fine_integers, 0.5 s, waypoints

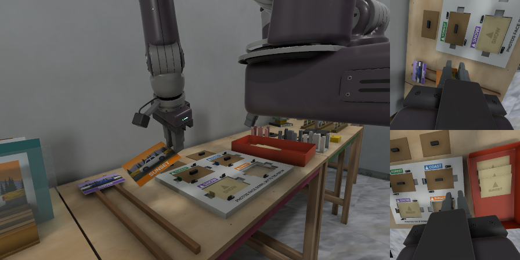R 370 -227 158, 33 7 -94, 9 -100 -5, 15. L 355 157 155, 33 -32 -89, -94 -5 -33, 18. Base. Camera -60 475 300, 71 -67 -20, -69 -72 -3
36979,-22669,15760,-30344,-1181,-5125,1548,35490,15731,15495,-21410,21595,-7351,1827,0,0,0

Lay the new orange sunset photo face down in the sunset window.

36691,-11223,23975,-25018,-614,-2430,1548,36101,6780,20858,-23487,23534,-14880,976,-13,7,-1
